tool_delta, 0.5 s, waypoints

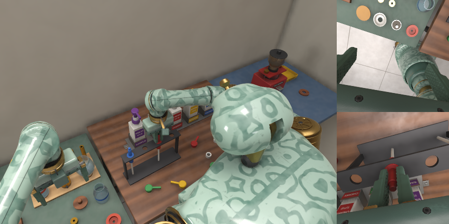R -26 825 672, 0 100 0, -85 -1 -52, 13. L -273 664 361, 0 100 0, 79 0 61, 110. Base. Camera 993, 1 71 71, 100 -2 0

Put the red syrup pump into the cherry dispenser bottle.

R500500453500500500495
